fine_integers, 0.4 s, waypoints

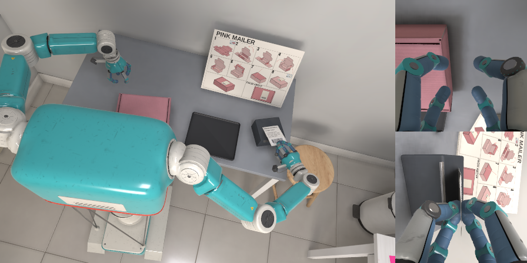R 267 -662 112, 86 43 -28, 50 -58 65, 0, tips 0 -6 122, 6 0 122, 0 6 123, -6 0 123. L 457 67 156, -1 -15 -99, 66 75 -11, 44, tips 0 28 123, 28 0 123, 0 -29 123, -28 0 123. Base. Camera -271 -241 1256, 43 -5 -90, 11 -99 10
26697,-66242,11165,19707,13530,17763,0,0,-611,12217,598,0,12209,0,615,12282,-555,0,12325,45701,6678,15576,10819,28935,-2148,4353,0,2842,12305,2829,0,12276,0,-2851,12320,-2840,0,12276,0,0,0

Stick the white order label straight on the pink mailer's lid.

23997,-67671,16710,19691,13527,17787,0,0,772,11321,-1402,0,10808,0,-1486,10782,1736,0,10627,45744,6708,15584,10816,28937,-2153,4388,0,2867,12312,2864,0,12286,0,-2871,12270,-2875,0,12286,0,-5,-1
